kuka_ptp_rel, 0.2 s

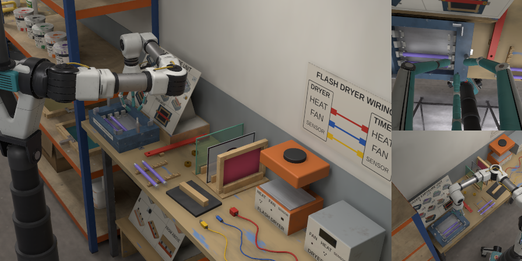R joints 77 47 -78 95 -99 93 17, 525 -190 177, 0 0 -100, -87 -49 0, 32, tips 0 -22 200, 19 11 199, -19 11 200. Torso joints 475. Base. Camera -1400 -1221 1331, 81 31 -50, 37 -93 1

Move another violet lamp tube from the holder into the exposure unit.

PTP_REL {A1 -1.05, A2 6.21, A3 -0.43, A4 5.58, A5 0.10, A6 -1.40, A7 -18.25}
GRIP(32.7)
